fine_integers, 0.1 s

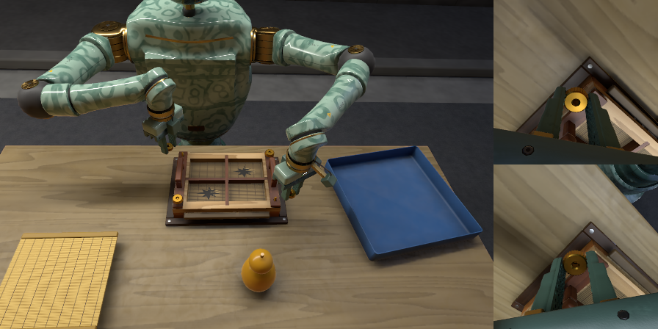R 358 -62 103, 1 1 -100, -82 57 0, 26. L 531 274 104, 0 -1 -100, 50 -87 1, 25. Base. Camera 1026 94 800, -65 7 -76, 5 100 5
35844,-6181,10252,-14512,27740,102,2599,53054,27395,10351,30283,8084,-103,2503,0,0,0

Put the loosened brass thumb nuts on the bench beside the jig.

35690,-7983,9566,-7595,30448,65,1229,53210,29183,9621,31355,801,3,1209,-4,-14,0
